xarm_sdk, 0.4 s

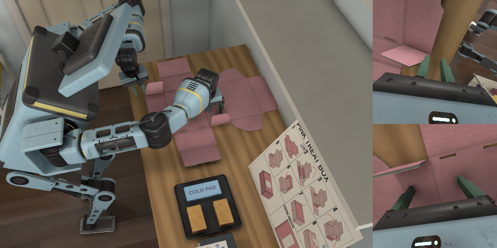R 630 -32 15, 1 -1 -100, -100 -10 -1, 107. L 359 112 46, 13 1 -99, -98 -17 -13, 27. Base. Camera 446 -999 1271, 6 59 -80, 99 -13 -3
right.set_servo_cartesian([629.9, -32.2, 15.3, -179.4, -0.5, -84.5])
right.set_gripper_position(824)
left.set_servo_cartesian([359.3, 111.6, 45.8, -172.6, -0.6, -79.9])
left.set_gripper_position(207)
base.move(0.0, 0.0, 0.0)

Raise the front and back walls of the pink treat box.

right.set_servo_cartesian([629.9, -31.2, 0.2, -177.9, -1.0, -84.4])
right.set_gripper_position(834)
left.set_servo_cartesian([391.1, 113.8, 71.6, -159.0, -2.1, -78.8])
left.set_gripper_position(216)
base.move(-0.1, -0.1, 0.0)
